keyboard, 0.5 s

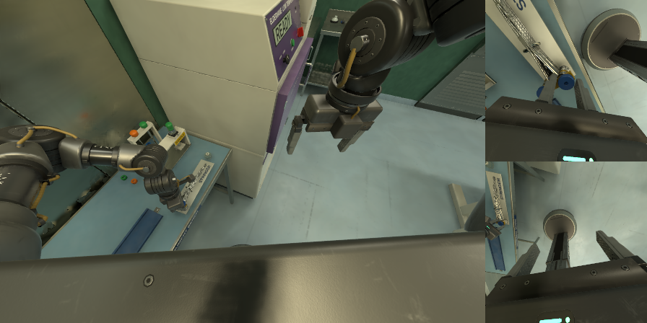R 168 286 229, 0 100 0, 100 0 6, 110. L -258 668 229, 0 100 0, 42 0 -91, 35. Camera 1623, 0 83 55, 100 0 0

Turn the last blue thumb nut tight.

L> q57
